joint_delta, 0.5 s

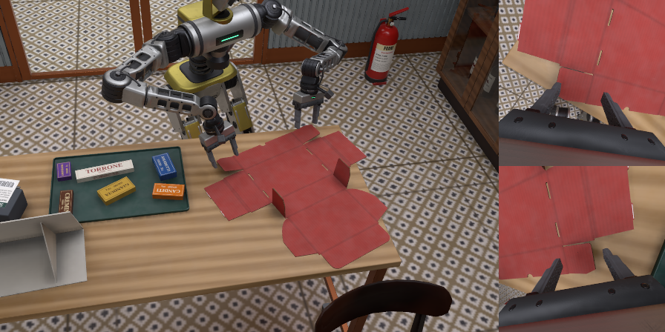R joints 105 64 -114 121 -98 61 62, 423 -224 65, 26 16 -95, -2 -98 -18, 76. L joints 55 42 -56 119 62 -94 -116, 429 132 64, 25 -17 -95, -2 -99 17, 76. Torso joints 321. Base. Camera 1503 -979 1377, -55 44 -71, 58 81 5

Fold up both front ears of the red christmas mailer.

R498510500499504494486500 L492512507505503515493500 B500500500
